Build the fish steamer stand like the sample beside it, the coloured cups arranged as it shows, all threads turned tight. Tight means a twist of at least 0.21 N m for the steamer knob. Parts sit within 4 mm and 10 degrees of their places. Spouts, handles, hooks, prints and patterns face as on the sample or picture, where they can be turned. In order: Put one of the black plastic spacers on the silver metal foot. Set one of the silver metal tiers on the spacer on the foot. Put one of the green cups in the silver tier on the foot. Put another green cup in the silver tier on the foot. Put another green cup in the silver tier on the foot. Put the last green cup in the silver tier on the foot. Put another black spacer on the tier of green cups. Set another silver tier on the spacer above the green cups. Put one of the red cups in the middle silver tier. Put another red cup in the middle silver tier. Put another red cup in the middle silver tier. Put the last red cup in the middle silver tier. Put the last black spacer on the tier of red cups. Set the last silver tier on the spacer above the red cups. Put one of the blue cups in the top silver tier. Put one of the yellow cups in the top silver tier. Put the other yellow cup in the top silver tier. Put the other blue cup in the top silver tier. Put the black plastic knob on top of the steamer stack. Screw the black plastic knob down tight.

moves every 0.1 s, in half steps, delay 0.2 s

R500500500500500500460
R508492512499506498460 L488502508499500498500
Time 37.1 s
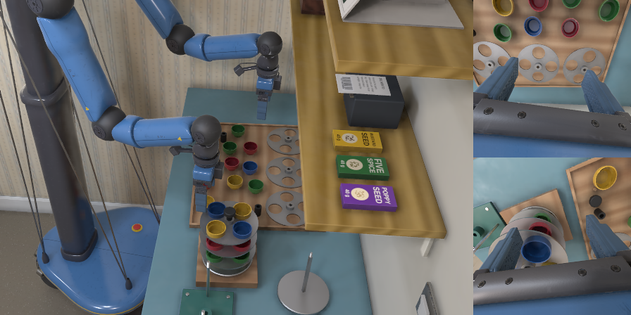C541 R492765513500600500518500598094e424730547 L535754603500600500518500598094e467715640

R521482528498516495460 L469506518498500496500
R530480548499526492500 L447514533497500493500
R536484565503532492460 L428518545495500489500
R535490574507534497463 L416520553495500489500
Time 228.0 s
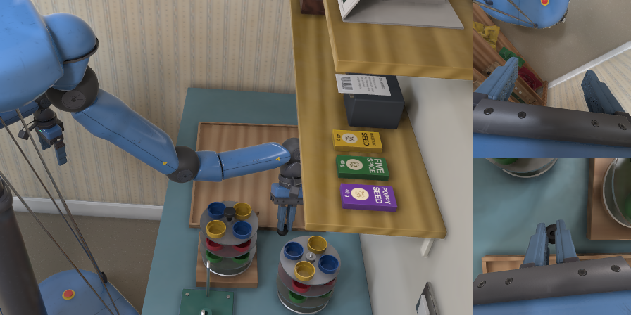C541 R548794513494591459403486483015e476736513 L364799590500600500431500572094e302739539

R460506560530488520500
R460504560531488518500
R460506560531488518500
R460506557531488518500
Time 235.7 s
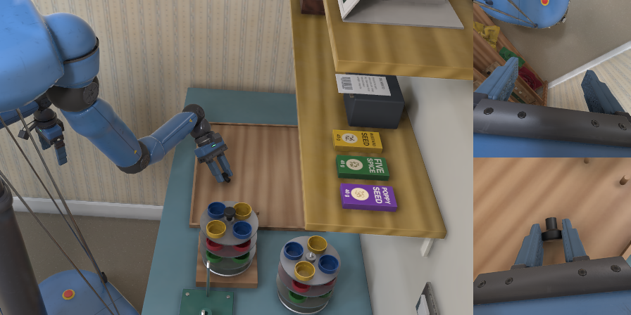C541 R506805575546577456431499427030e440748533 L364799590500600500431500572094e302739539

R500500500525500529500
R502502501525498529500
R501500503525498529500
R499500502525500529500
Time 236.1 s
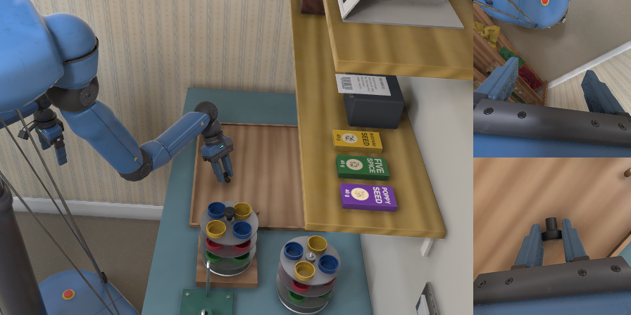C541 R506805574530591470432499427030e442749527 L364799590500600500431500572094e302739539

R500500500525500529500
R500498500525500529500
R500500500525500529500
R499500502525498529500
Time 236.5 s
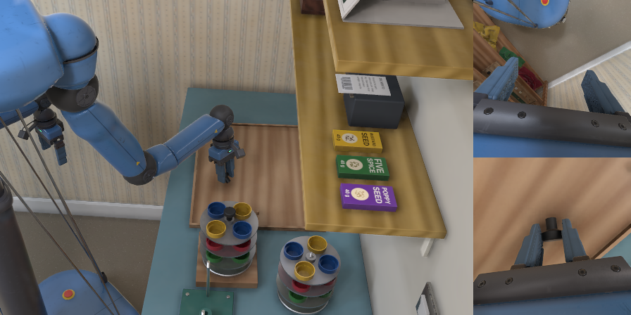C541 R506805575506599491433498426030e446749524 L364799590500600500431500572094e302739539

R499500502527498530500
R500500500527500530500
R500502500526500527500
R500500500526500527500
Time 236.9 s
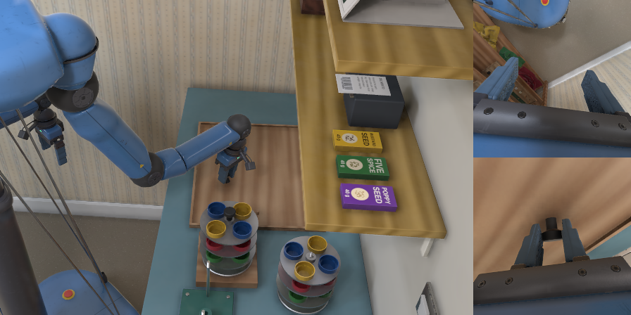C541 R506805575484598511434498425030e451748521 L364799590500600500431500572094e302739539

R500500500525500529500
R500498500525498529500
R500498500526498527500
R500498500524500523500
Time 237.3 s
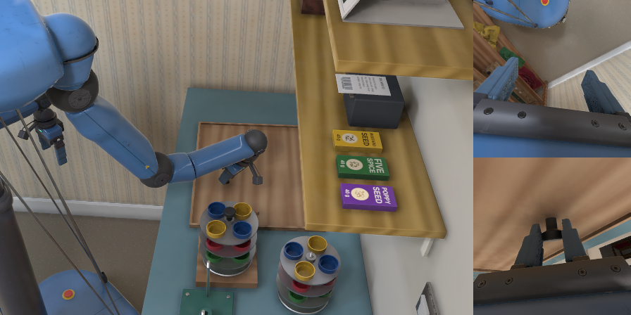C541 R506805575463588530435498424030e458746519 L364799590500600500431500572094e302739539

R500498500518500520500
R500498500512500512500
R500498500
hold
